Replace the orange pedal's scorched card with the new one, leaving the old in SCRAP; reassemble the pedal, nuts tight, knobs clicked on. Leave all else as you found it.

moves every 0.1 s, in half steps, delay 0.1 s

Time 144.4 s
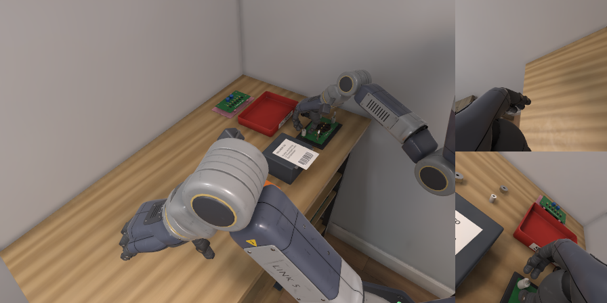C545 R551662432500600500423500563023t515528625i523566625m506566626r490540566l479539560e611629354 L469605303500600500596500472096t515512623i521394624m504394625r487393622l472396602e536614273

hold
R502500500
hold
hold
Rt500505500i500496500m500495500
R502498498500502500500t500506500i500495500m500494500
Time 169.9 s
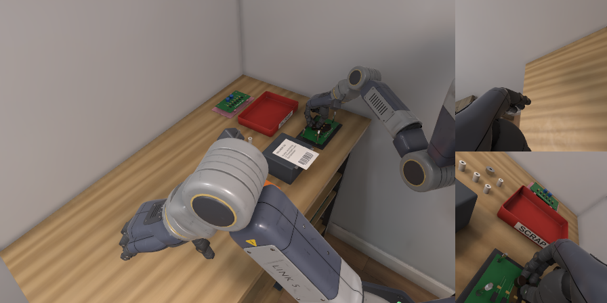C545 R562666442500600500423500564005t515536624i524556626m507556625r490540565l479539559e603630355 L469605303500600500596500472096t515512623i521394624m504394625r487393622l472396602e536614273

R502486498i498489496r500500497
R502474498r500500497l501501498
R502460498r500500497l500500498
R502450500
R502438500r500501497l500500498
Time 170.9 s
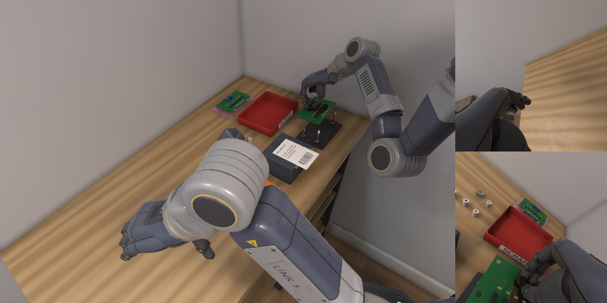C545 R555646447500600499423500564004t515537624i524555626m506556625r490541557l478541552e586626362 L469605303500600500596500472096t515512623i521394624m504394625r487393622l472396602e536614273

R427516549
R427518547t503519493r499502499l500501499
R427520547
R425520547
R427520547
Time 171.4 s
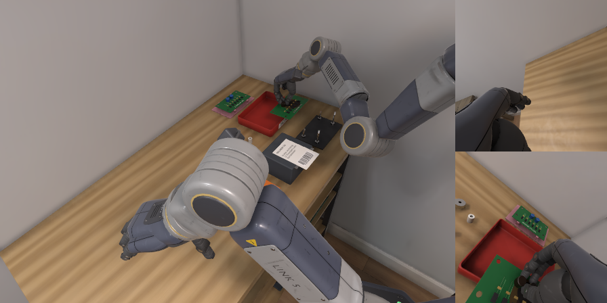C545 R534652461500600499423501564004t515537624i524555626m506556625r490543555l478542551e572619373 L470605303500600500596500472096t515512623i521394624m504394625r487393622l472396602e536614273

R433518544
R446514534
R462510522
R483504508
R496500500
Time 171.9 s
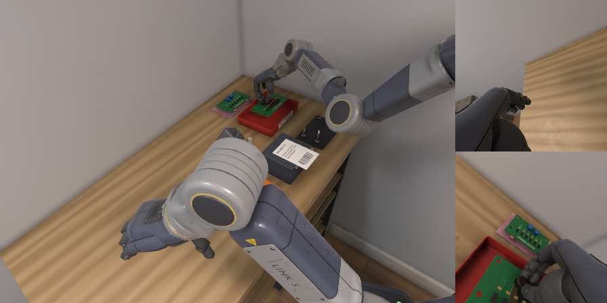C545 R519656471500600499423501564004t515537624i524555626m506556625r490543555l478542551e565610383 L469605303500600500596500472096t515512623i521394624m504394625r487393622l472396602e536614273

hold
hold
R502516496500500504500
R502534496e503504494
R504544498502502502500e504504498
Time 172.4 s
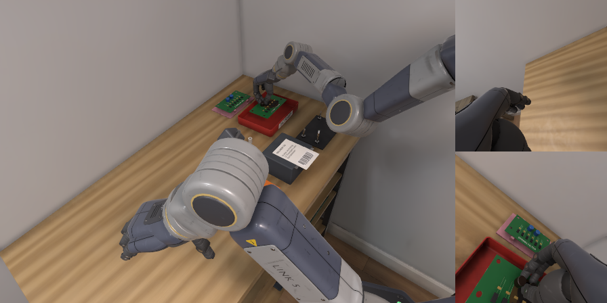C545 R519659471499600500423499564004t515537624i524555626m506556625r490543555l478542551e565611383 L469605303500600500596500472096t515512623i521394624m504394625r487393622l472396602e536614273

R502542498e504504502
R502534498
R502522498
R502510498
hold
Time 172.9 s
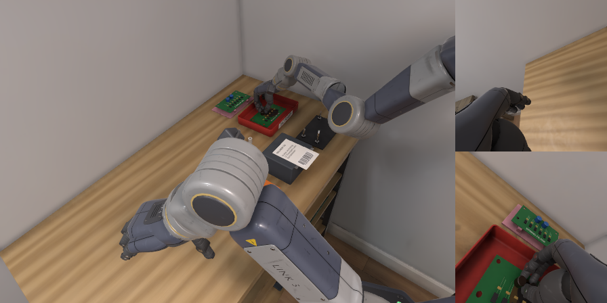C545 R519668471498600500424499565004t515537624i524555626m506556625r490543555l478542551e566612383 L469605303500600500596500472096t515512623i521394624m504394625r487393622l472396602e536614273

hold
Rt502514495i498492497m500493497
R502496498t501505499i499497499m500498499
R502488498t500499500i500501500m500501500
R502476498t500498500i500502500m500502500
R502462498t500497500i500503500m500503500
R502450498t500496500i500505500m500504500
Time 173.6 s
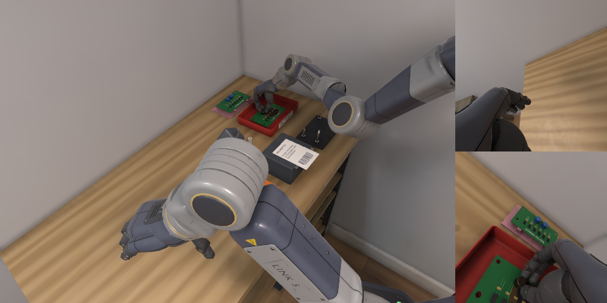C545 R519666471498600501424498565007t514535624i524557626m506557625r490543555l478542551e566612382 L469605303500600500596500472096t515512623i521394624m504394625r487393622l472396602e536614273

R500440498t500495500i500506500m500505500r500498504l501498503
R502434498t501497500l501497505
R502438498t501499500r500498506l501498506
R502446498r500499503
R502460498r500500502l500500504
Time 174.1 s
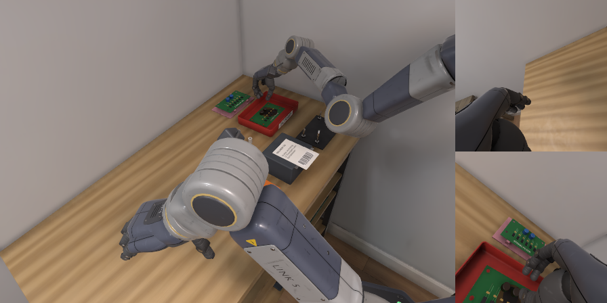C545 R519651471498600501424498565019t515530624i524563626m506563625r490541560l478539555e564610382 L469605303500600500596500472096t515512623i521394624m504394625r487393622l472396602e536614273

R502472498r500500502l500500502
R502484498l500500502
Rr500500502l501500501
Rr500500502
Rr500500502
B500499501
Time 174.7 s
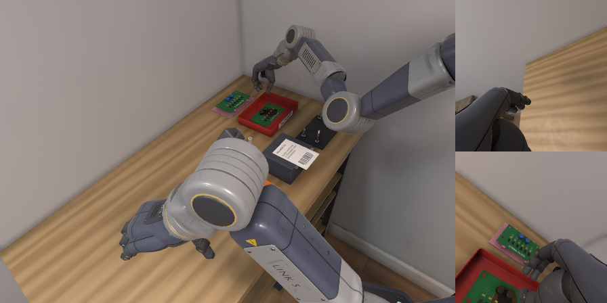C545 R519645471498600501424498565019t515530624i524564626m506563625r490541564l479539559e562609383 L469605303500600500596500472096t515512623i521394624m504394625r487393622l472396602e536614273

B503491509
B509478524
B515464539
B519456548
R499506512498500500500 B519455549
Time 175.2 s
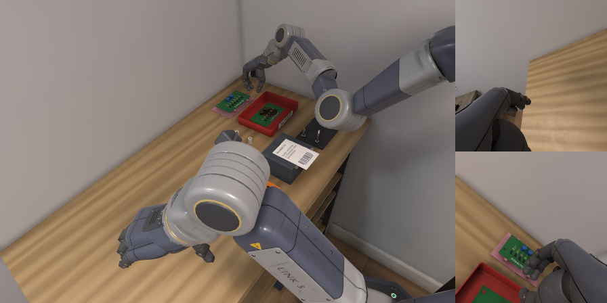C545 R511643471498600501421498561019t515530624i524564626m506563625r490541566l479539560e556608389 L469604301500600501597500477096t515512623i521394624m504394625r487393622l472396602e537614277

R500500504 B517460543
B512471531
B505487516
hold
hold
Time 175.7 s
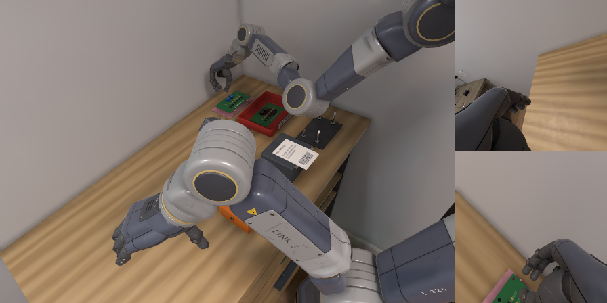C545 R481646478498600499412499548019t515530624i524564626m506563625r490541566l479539560e542609399 L466605304500600499600500492096t515512623i521394624m504394625r487393622l472396602e538614286

hold
hold
hold
hold
hold
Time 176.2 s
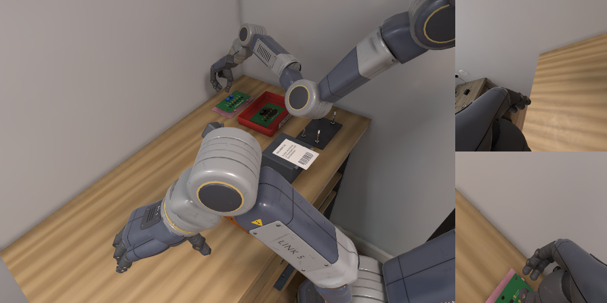C545 R482645476498600500412498548019t515530624i524564626m506563625r490541566l479539560e542608399 L467605302500600500600500492096t515512623i521394624m504394625r487393622l472396602e538614286

hold
hold
R506508515500504500500t500498500i499502500m500502500
R508522535500510500500t500497500i499503500m500503500
R512534555500518498500
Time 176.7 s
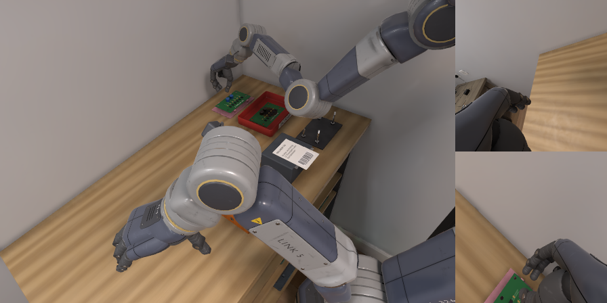C545 R482645478498600500413498549019t515530624i524564626m506564625r490541566l479539560e542608400 L467605302500600500600500492096t515512623i521394624m504394625r487393622l472396602e538614286

R515540563500524498500i500501500
R514532555502522498500
R510522537502514500500
R506510517
hold
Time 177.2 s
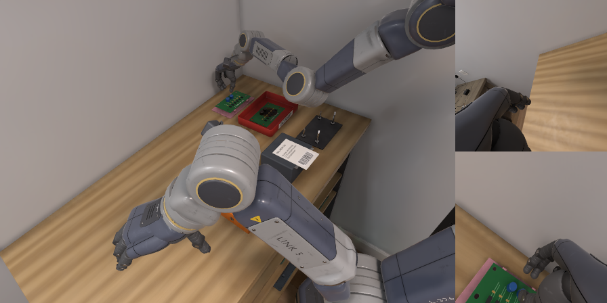C545 R485655492500600500422500563024t515527624i523566626m506566625r490541566l479539560e542605409 L467605303500600500600500492096t515512623i521394624m504394625r487393622l472396602e538614286

hold
hold
hold
R504522498500502498500
R504546498
R504542498
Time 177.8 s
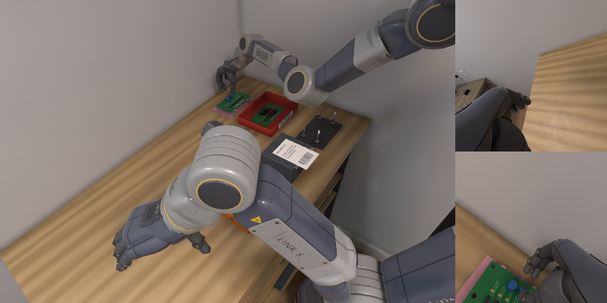C545 R486659492501600500423501564024t515527624i523566626m506566625r490541566l479539560e543605409 L467605302500600500600500492096t515512623i521394624m504394625r487393622l472396602e538614286

R504526500
R502514498
R502510498
hold
hold
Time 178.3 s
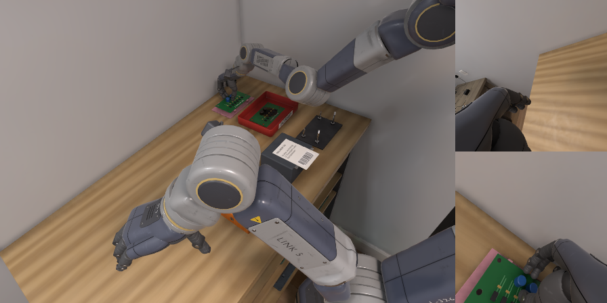C545 R486666493501600500423501564024t515527624i523566626m506566625r490541566l479539560e544606410 L467605302500600500600500492096t515512623i521394624m504394625r487393622l472396602e538614286

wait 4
R504496498
hold
hold
hold
R502498498500502500500t500505500i500494500m500495500
hold
Rt500505500i500494500m500495500
Rt500505500i500494500m500495500
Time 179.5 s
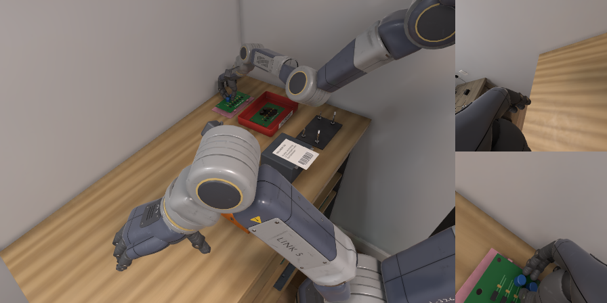C545 R486665493500600500424501565019t515530624i524563626m506564625r490541566l479539560e544606410 L467605302500600500600500492096t515512623i521394624m504394625r487393622l472396602e538614286

Rt500504500i500494500m500495500
Rt500504500i500493500m500494500
Rt500500499i500498499m500494500
Rt500505498i499496498m500498498
Rt501514495i499494497m499496497r500500498l500500498
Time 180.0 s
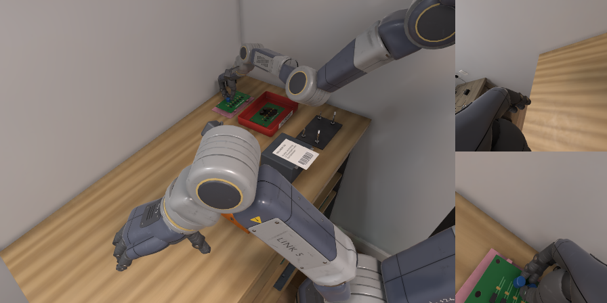C545 R486665493500600500424501565007t515534625i524555626m507556626r490541566l479539560e544606410 L467605302500600500600500492096t515512623i521394624m504394625r487393622l472396602e538614286

R502494498t502522493i498491497m499494496r500500497
R502484498t503521492m499492496r500500497l501500497
R502470498t503519493i498490496r500500497
R502450498r500500497l501501498
R502436496t502518493r500500497l500500498
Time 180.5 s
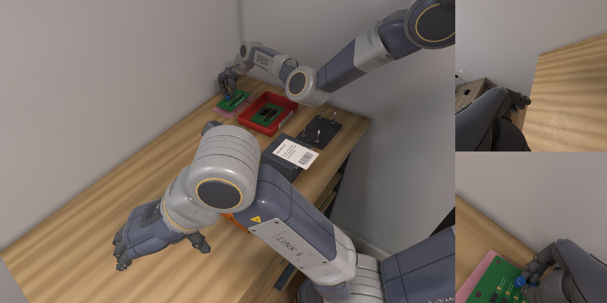C545 R486663493501600500424501565004t515537624i524555626m506556625r490541562l479539557e544606410 L467605303500600500600500492096t515512623i521394624m504394625r487393622l472396602e538614286

R502430496l500500498e483486494
R502432498r500501497l500500498e481482496
R502446498500498500500
R504464498r500501498l500501498
R504482498
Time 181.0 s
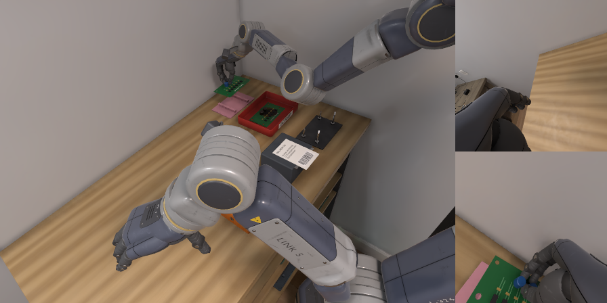C545 R486646493500600500423500564004t515537624i524554625m506556625r490541558l479540553e540603408 L467605302500600500600500492096t515512623i521394624m504394625r487393622l472396602e538614286

R502492500
Rt503519493r500501499l500501499
hold
B500501499
B497509490
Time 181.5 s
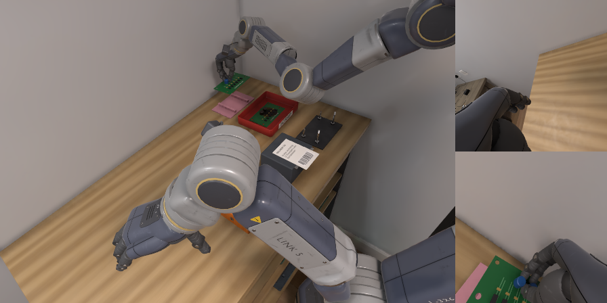C545 R486644493500600500423500564004t515537624i524554625m506556625r490542556l478541551e540603408 L467605302500600500600500492096t515512623i521394624m504394625r487393622l472396602e538614286

B492523476
B487537461
B485546453
B485547452
B487540459
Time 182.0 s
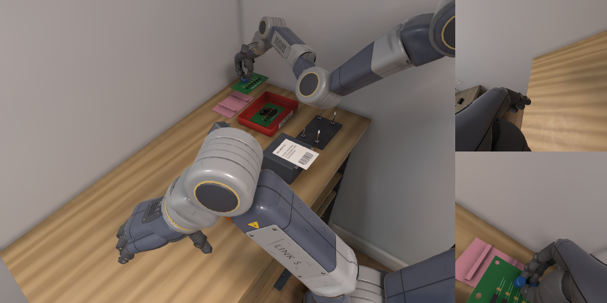C545 R504645492501600500429501570004t515537624i524554625m506556625r490542556l478542551e552603400 L468605304500600500599500484096t515512623i521394624m504394625r487393622l472396602e538614278

B491527471
B496511487
hold
L503498512
hold
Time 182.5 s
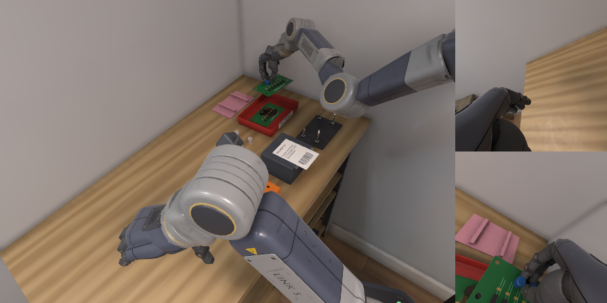C545 R525644485500600500437500578004t515537624i524554625m506556625r490542556l478542551e562602393 L469605302500600500596500473096t515512623i521394624m504394625r487393622l472396602e536614272

hold
hold
hold
hold
hold
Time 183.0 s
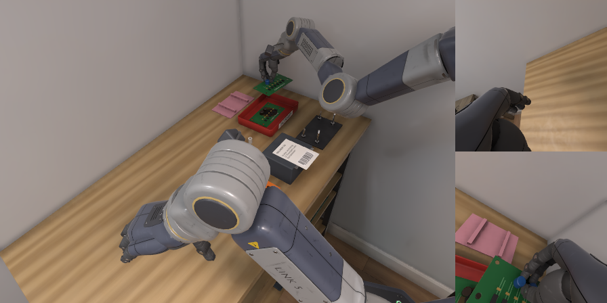C545 R525644485500600500437500578004t515537624i524554625m506556625r490542556l478542551e561603393 L470605302500600500596500473096t515512623i521394624m504394625r487393622l472396602e536614272

hold
R518500482500498500500
R536500460
R551506440500496500500
R562508428500492500500
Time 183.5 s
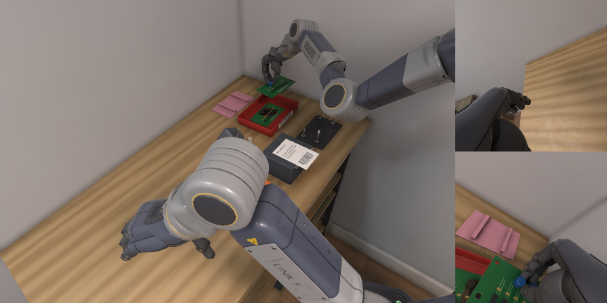C545 R529645482501600500436500577004t515537624i524554625m506556625r490542556l478542551e563606389 L470605303500600500596500473096t515512623i521394624m504394625r487393622l472396602e536614273

R570510424500488500500
R572510423498486500500
R572510423498486500500
R570510424498486500500
R568512424498488500500e560536447
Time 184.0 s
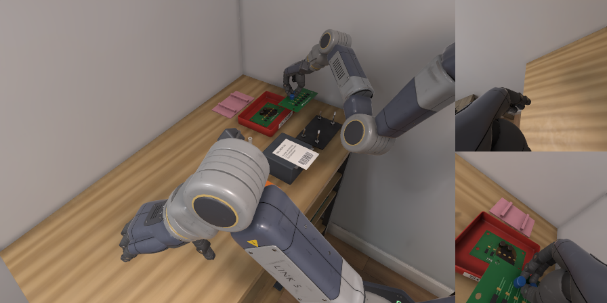C545 R547647462500600501429500570004t515537624i524554625m506556625r490542556l478542551e575620373 L470605303500600500596500473096t515512623i521394624m504394625r487393622l472396602e536614273

R566512426498490500500e566530446
R556508441i497489496r499501499
R540504459498496500500
R520502478
R507502491
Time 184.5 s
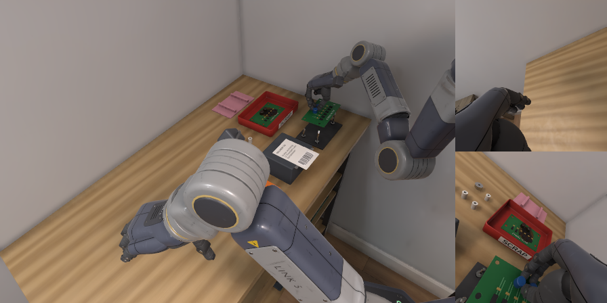C545 R562650445500600500423500564004t515537624i524554626m506556625r490543556l478542551e592628361 L470605303500600500596500473096t515512623i521394624m504394625r487393622l472396602e536614273

hold
hold
hold
hold
hold
hold
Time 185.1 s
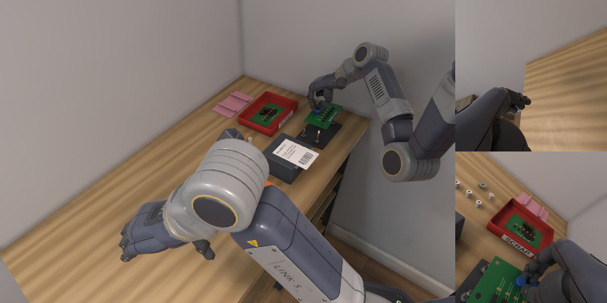C545 R563650444500600500423500564004t515537624i524554626m506556625r490543556l478542551e593628360 L470605303500600500596500473096t515512623i521394624m504394625r487393622l472396602e536614273

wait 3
R500500498
hold
R502500498
hold
hold
R499502492500504504500
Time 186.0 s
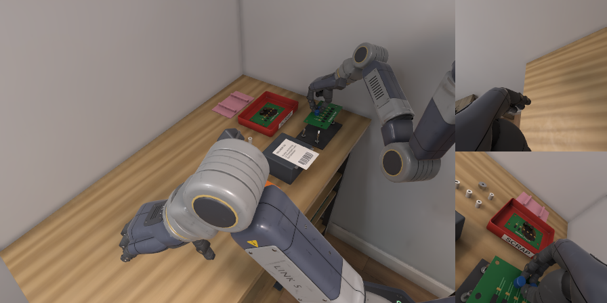C545 R562651444500600500423500564004t515537624i524554626m506556625r490543556l478542551e593628360 L470605303500600500596500473096t515512623i521394624m504394625r487393622l472396602e536614273

R496506486501508506500
R499514490500506504500
R502520496
R502518498
R500510498
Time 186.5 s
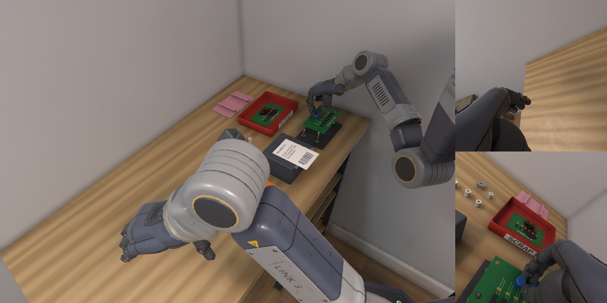C545 R562654443497600500426498567004t515537624i524554626m506556625r490543556l478542551e599629357 L470605303500600500596500473096t515512623i521394624m504394625r487393622l472396602e536614273

R500504498
R502500498
hold
hold
hold
R502510500
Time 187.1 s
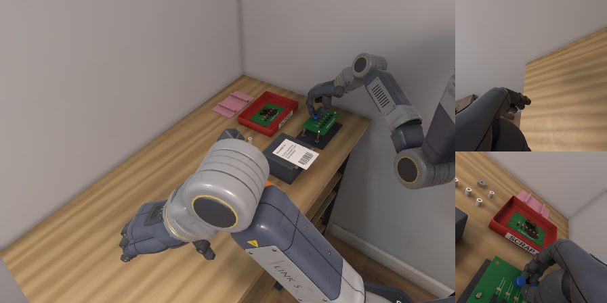C545 R562655443497600500426498567004t515537624i524554626m506556625r490543556l478542551e600629357 L470605303500600500596500473096t515512623i521394624m504394625r487393622l472396602e536614273

R502522500
R502532498500500502500
R500538498
R502534498
R502524498
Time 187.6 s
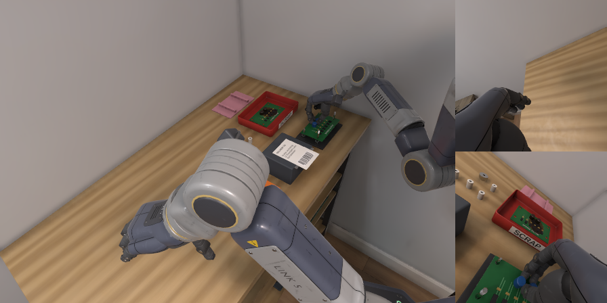C545 R562663443497600499426498567004t515537624i524554626m506556625r490543556l478542551e604629355 L470605303500600500596500473096t515512623i521394624m504394625r487393622l472396602e536614273

R502512498
hold
hold
R502500500500502500500t503514495i498491496m500494497
Rt501505499i499497499m500498499
Rt500499500i500501500m500501500
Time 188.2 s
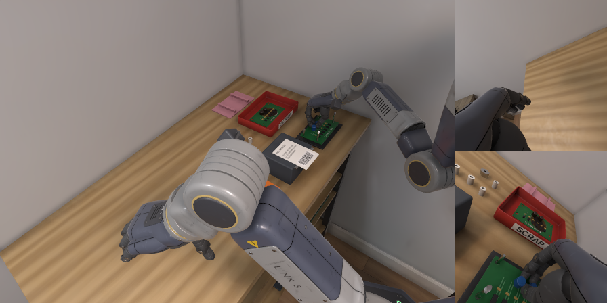C545 R562666443496600500426498567004t515537624i524554626m506556625r490543556l478542551e606629355 L470605303500600500596500473096t515512623i521394624m504394625r487393622l472396602e536614273

R500498498t500498500i500502500m500502500
R500490498t500497500i500503500m500503500
R502476498t500496500i500504500m500504500
R502462498t500492500i500510500m500507500r500498504l501498502
R500452498t500495500i500508500m500506500r500499504l501498503
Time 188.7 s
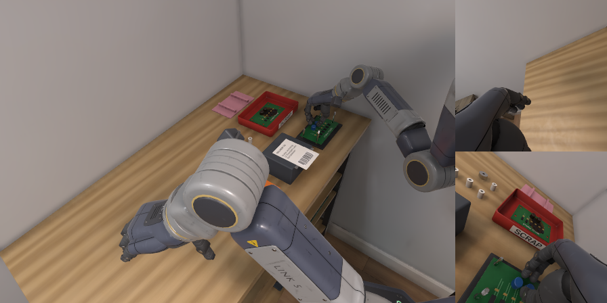C545 R562662443497600500426498568013t515532624i524559626m506560625r490543556l478542551e605629355 L470605303500600500596500473096t515512623i521394624m504394625r487393622l472396602e536614273

R481440492r500498507l501498506
R458436483500498500500r500500504
R431452474r500500503l500500502
R410472468r500500502l500500502
R401488463r500500502e467496496
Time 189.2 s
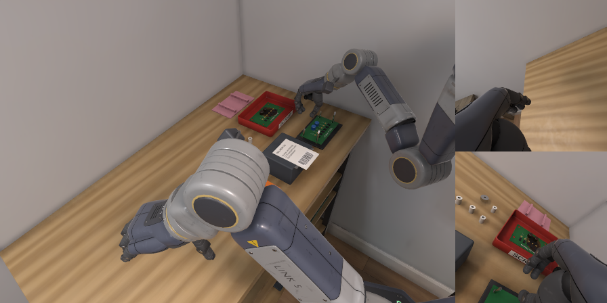C545 R550649439497600500426498567023t515527624i524566626m506565625r490541563l478539557e598629357 L470605303500600500596500473096t515512623i521394624m504394625r487393622l472396602e536614273

R399496461502498498500r500500502
R399498463l501500501
R399498463r500499501
R399500463500498498500
R399500463
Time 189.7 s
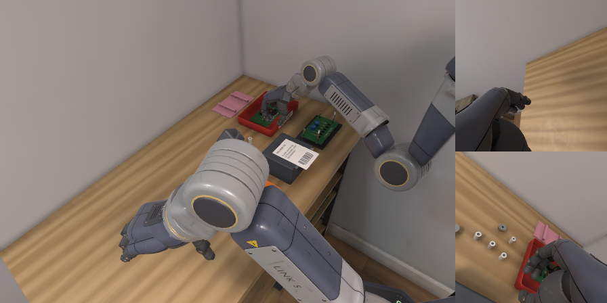C545 R521648429498600500425499566024t515527624i524566626m506566625r490541566l479539559e588627356 L470605303500600500596500473096t515512623i521394624m504394625r487393622l472396602e536614273

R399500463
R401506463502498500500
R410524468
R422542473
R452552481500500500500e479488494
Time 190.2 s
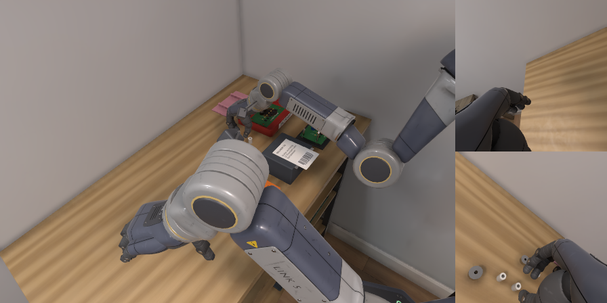C545 R494652420500600501424500565024t515527624i524566626m506566625r490540566l479539559e573621355 L469605303500600500596500473096t515512623i521394624m504394625r487393622l472396602e536614273

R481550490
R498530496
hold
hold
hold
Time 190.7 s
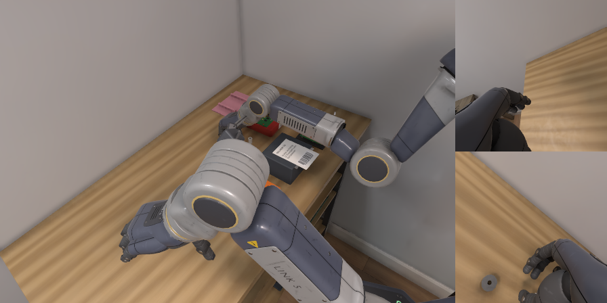C545 R490660418500600501424500565024t515527624i524566626m506566625r490540566l479539559e571620354 L470605303500600500596500473096t515512623i521394624m504394625r487393622l472396602e536614273

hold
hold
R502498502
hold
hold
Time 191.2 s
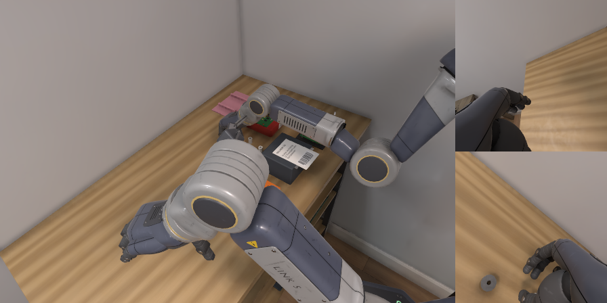C545 R490660418500600501424500565024t515527624i524566626m506566625r490540566l479539559e571620354 L470605303500600500596500473096t515512623i521394624m504394625r487393622l472396602e536614273

hold
R506498499500484500500
R510498501500470500500
R516498500500464500500
R518498500500464500500
R520498502500464500500
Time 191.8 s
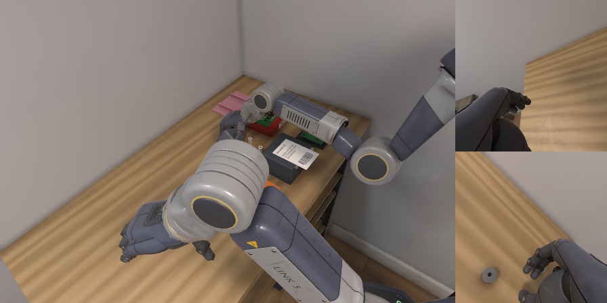C545 R491660419500600501415500553024t515527624i524566626m506566625r490540566l479539559e573621357 L470605303500600500596500473096t515512623i521394624m504394625r487393622l472396602e536614273

R522500501498464500500
R526500501498462502500
R530498501500462502500
R532498502500462500500
R532498502500462500500
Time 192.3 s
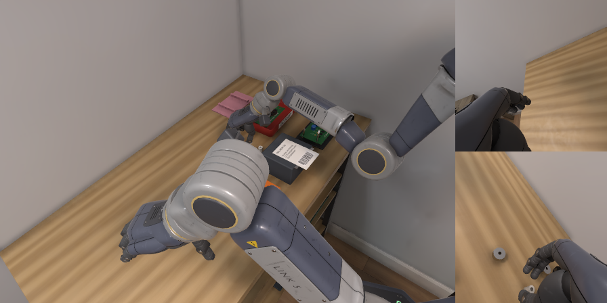C545 R498660419499600500401499517024t515527624i524566626m506566625r490540566l479539559e575622361 L470605303500600500596500473096t515512623i521394624m504394625r487393622l472396602e536614273

R532498502500462500500
R532498502500462500500
R530498501500464500500
R530500501500464498500
R526498501500462498500
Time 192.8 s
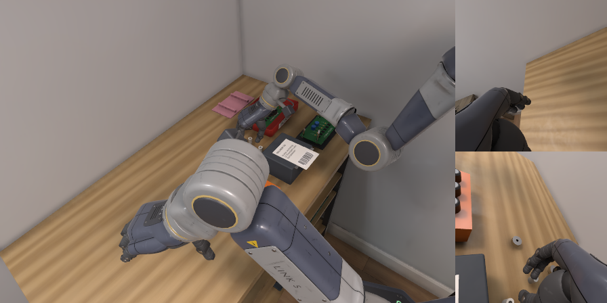C545 R506660420499600500402499481024t515527624i524566626m506566625r490540566l479539559e576622367 L470605303500600500596500473096t515512623i521394624m504394625r487393622l472396602e536614273

R522498501500464500500
R520498500500464500500
R518498500500464500500e481484524
R514498500500464500500
R510498499500468500500
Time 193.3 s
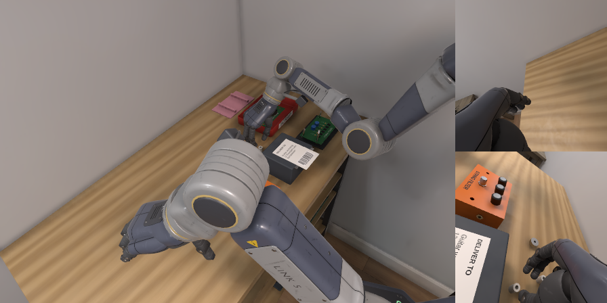C545 R512660420500600500414500449024t515527624i524566626m506566625r490540566l479539559e573619373 L470605303500600500596500473096t515512623i521394624m504394625r487393622l472396602e536614273

R506498499500480500500
hold
hold
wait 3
R502500496
hold
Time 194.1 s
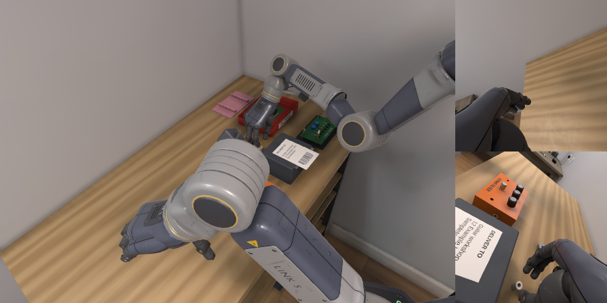C545 R513660420500600500423500436024t515527624i524566626m506566625r490540566l479539559e571617377 L470605303500600500596500473096t515512623i521394624m504394625r487393622l472396602e536614273

hold
hold
R502518500500500498500
R502534500
R502532500
